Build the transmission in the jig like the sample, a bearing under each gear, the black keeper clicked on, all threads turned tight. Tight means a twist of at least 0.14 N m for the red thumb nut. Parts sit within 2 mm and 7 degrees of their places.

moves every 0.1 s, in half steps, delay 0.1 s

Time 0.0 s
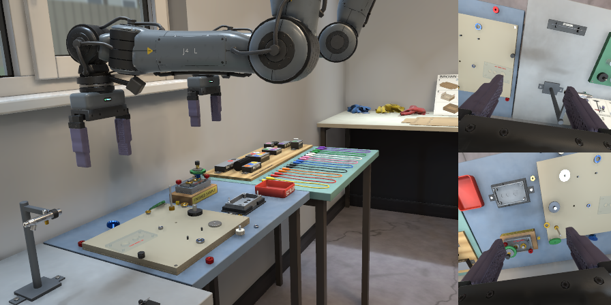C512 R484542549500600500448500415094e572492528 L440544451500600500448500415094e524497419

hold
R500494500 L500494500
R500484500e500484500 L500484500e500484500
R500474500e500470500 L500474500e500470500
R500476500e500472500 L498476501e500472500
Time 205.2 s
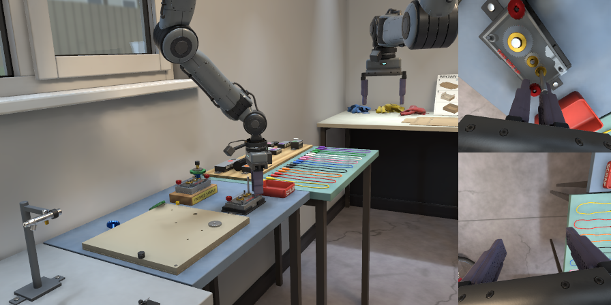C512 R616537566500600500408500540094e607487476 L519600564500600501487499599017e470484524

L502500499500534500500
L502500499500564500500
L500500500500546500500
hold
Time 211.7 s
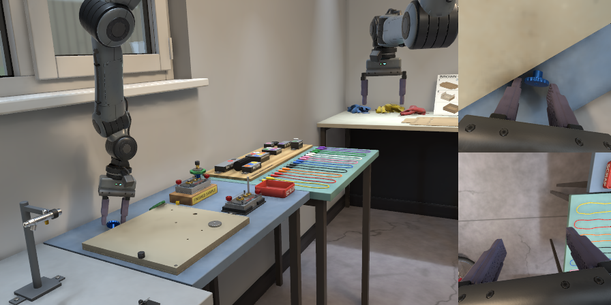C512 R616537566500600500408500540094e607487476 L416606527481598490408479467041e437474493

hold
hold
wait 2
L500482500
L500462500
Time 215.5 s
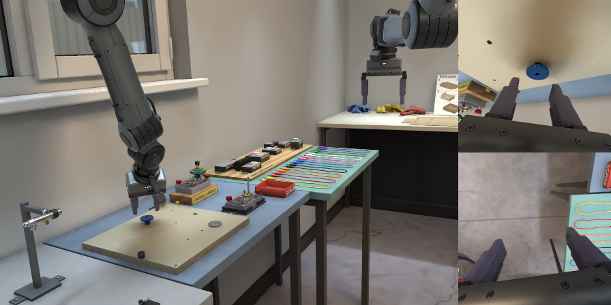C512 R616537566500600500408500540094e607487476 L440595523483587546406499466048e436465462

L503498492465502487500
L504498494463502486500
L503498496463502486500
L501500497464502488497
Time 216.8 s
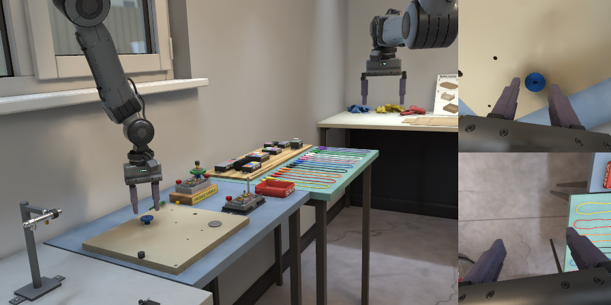C512 R616537566500600500408500540094e607487476 L441596521500600500405500469045e429464478

L500530500
L501528497
L499518498
L498510501
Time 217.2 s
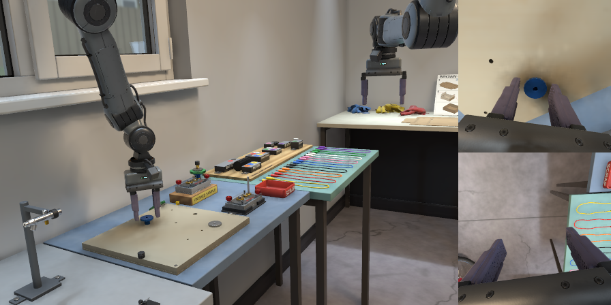C512 R616537566500600500408500540094e607487476 L441601520500600500405500469045e432468480

L501506502
hold
hold
L498500501498500501460
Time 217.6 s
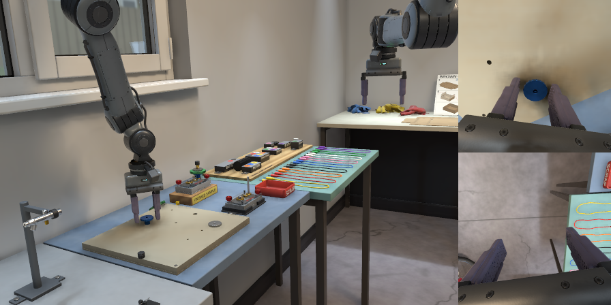C512 R616537566500600500408500540094e607487476 L441602521500600500405500469045e432468480

L498500501498500501460
L500500500500500500460
L500500500500500500460
L500500500500500500490
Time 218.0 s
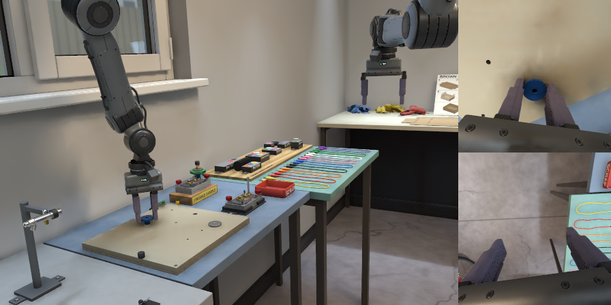C512 R616537566500600500408500540094e607487476 L441602521499600499405499469034e433468480

L500500500500500500490
L500500500500500500490
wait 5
L509486505
L522474514
L543472526500502500500
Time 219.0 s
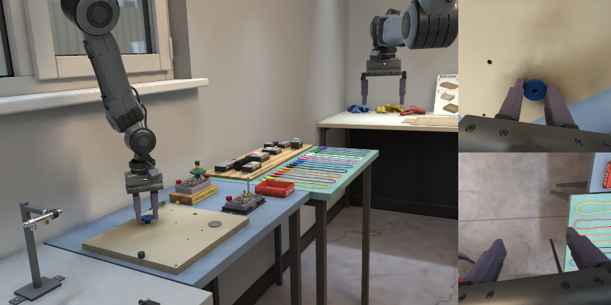C512 R616537566500600500408500540094e607487476 L443600521499600499405499469034e431467480

L567474539500506500500
L582476548500508500500e510514522
L587478550500510500500
L586478552500510500500
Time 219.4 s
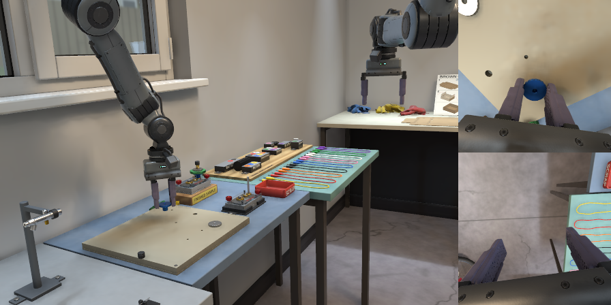C512 R616537566500600500408500540094e607487476 L458594531499600499404499473034e434470483

L587480550499510498500
L586480552499510498500
L588480552500510500500
L588480552500512500500
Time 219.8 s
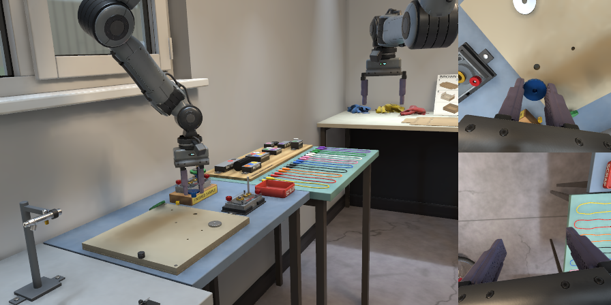C512 R616537566500600500408500540094e607487476 L477589542499600499402499481034e441477490

L585480551500512500500
L585478551500510500500
L585480551500510500500
L583482550500508500500
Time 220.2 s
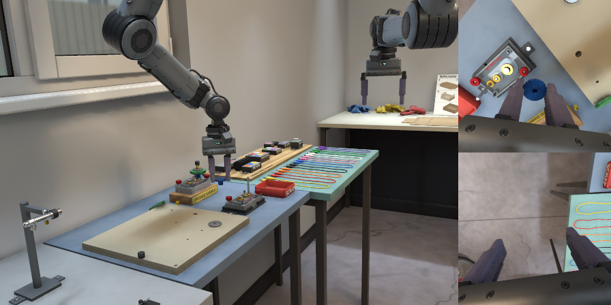C512 R616537566500600500408500540094e607487476 L496585554499600500401499489034e453484499

L577486546500508500500e552520546
L557494533
L534502522
L517504508
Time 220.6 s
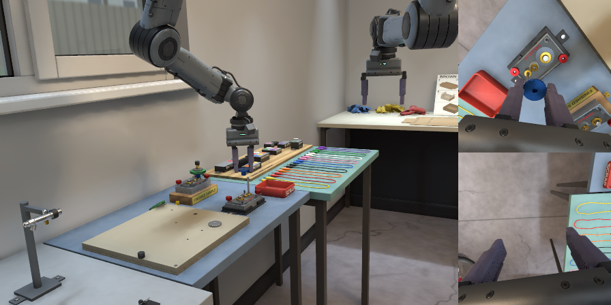C512 R616537566500600500408500540094e607487476 L511583563499600500400499494034e462487507

hold
hold
hold
L498504501
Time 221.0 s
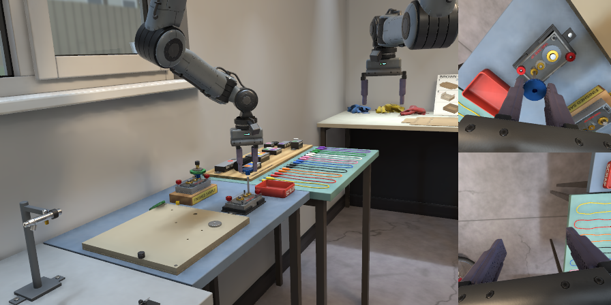C512 R616537566500600500408500540094e607487476 L512583563499600500400499494034e463487507

L499508503
L501508502
L500508500
L500506500
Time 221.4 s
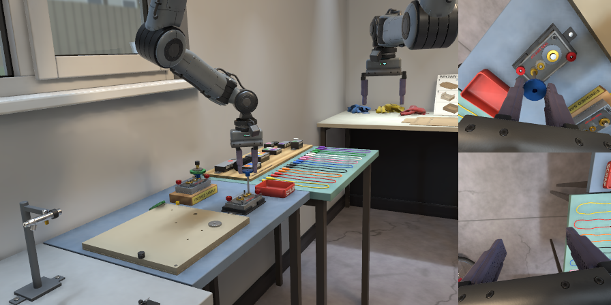C512 R616537566500600500408500540094e607487476 L512585564499600500400499494034e463487508

L500504500
hold
hold
hold
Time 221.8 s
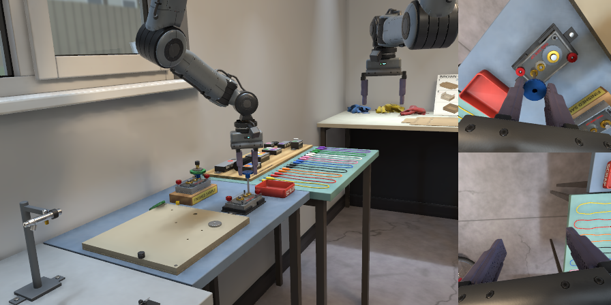C512 R616537566500600500408500540094e607487476 L512585564499600500400499494034e463487508

L500508500
L500518500
L500528500
L500532500
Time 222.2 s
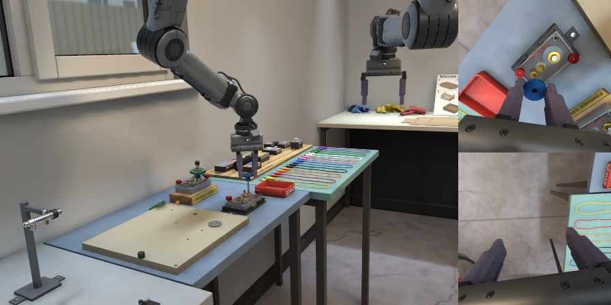C512 R616537566500600500408500540094e607487476 L512589564499600499400499494034e464487509

L500534500
L500532500
L500526500
L500516500
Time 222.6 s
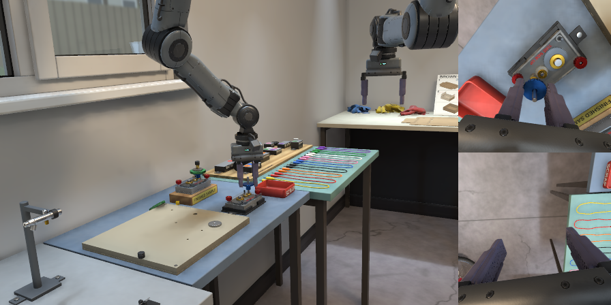C512 R616537566500600500408500540094e607487476 L512596564499600500400499494034e467488511

L500510500
L500506500500500500510
L502502499500500500507
hold
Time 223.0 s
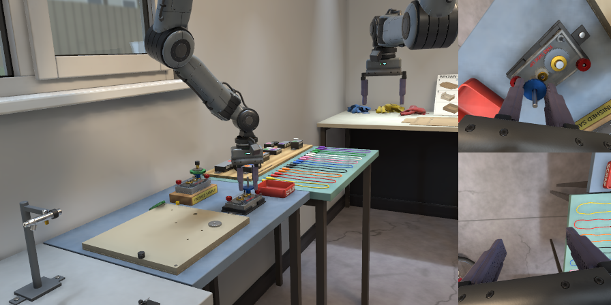C512 R616537566500600500408500540094e607487476 L512598564499600500400499494038e468488512

L500500500
L500496500
L500476500
L500456500
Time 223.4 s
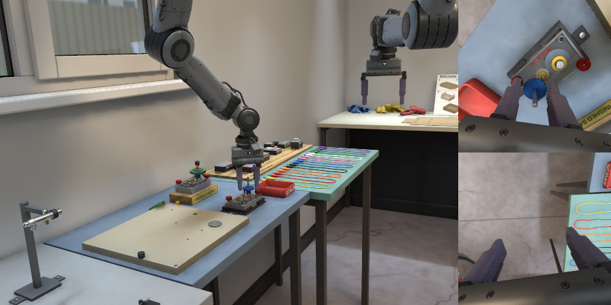C512 R616537566500600500408500540094e607487476 L513595564499600500400499494041e467488511

L498450501
L498456501
L498476501
hold
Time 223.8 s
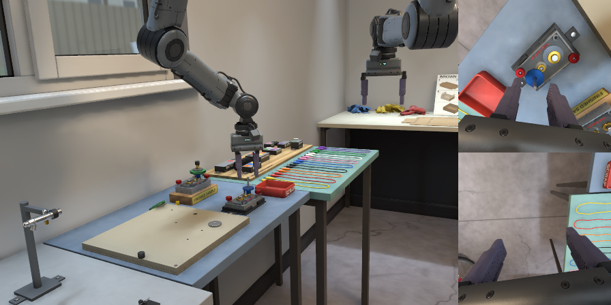C512 R616537566500600500408500540094e607487476 L512586564499600500400499494041e464487508

L500500500
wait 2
L502500499e509504487
Le521512468
Le527514459
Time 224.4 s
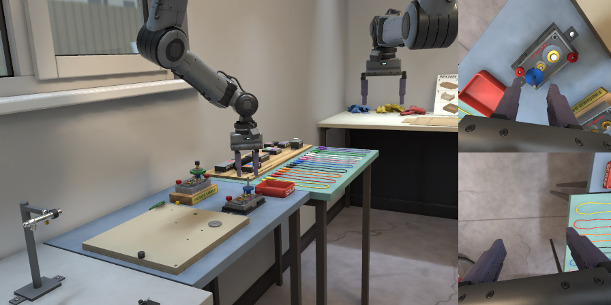C512 R616537566500600500408500540094e607487476 L512586564499600500400499494041e466489504

Le529512458
Le531510461
Le527508468
hold
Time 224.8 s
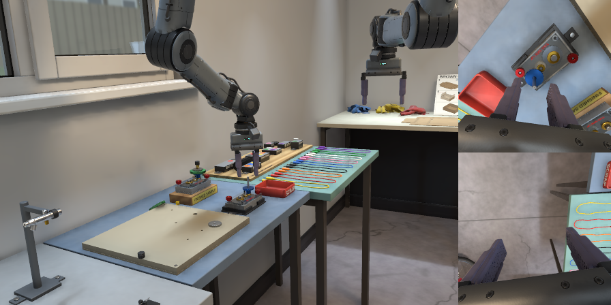C512 R616537566500600500408500540094e607487476 L512586564499600499400499494041e473491496

hold
hold
L489486501
L476472500500498500500
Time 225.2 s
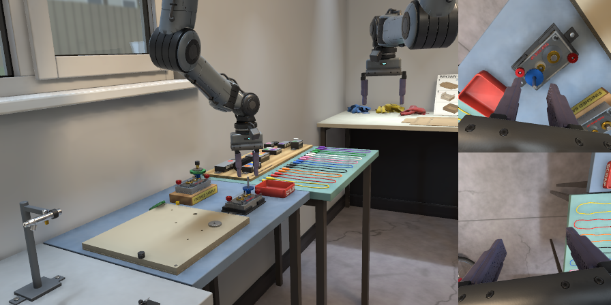C512 R616537566500600500408500540094e607487476 L512586564499600500400499494041e472491495

L450480497499488498500
L427494494497478499523
L415506493497470499500
L414514496498464501500
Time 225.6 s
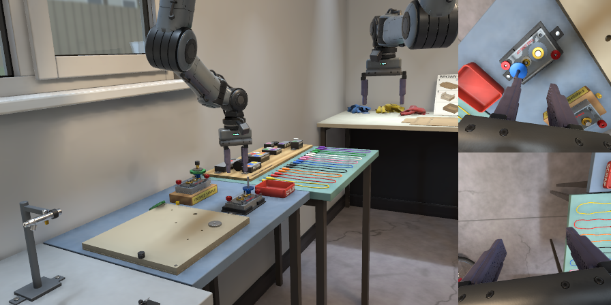C512 R616537566500600500408500540094e607487476 L499583563500600498402500482041e471491488

L414518496498464501500
L414518496497464499500
L416518495499462498500
L416518495499462498500
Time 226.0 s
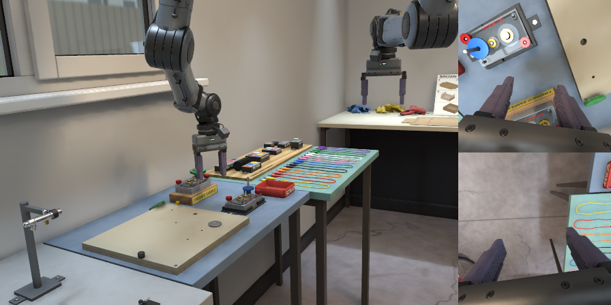C512 R616537566500600500408500540094e607487476 L480587562502600497411500455064e471490486

L414518496497464499500
L415518498497464499500
L414518496498464501500
L415518493500464500500
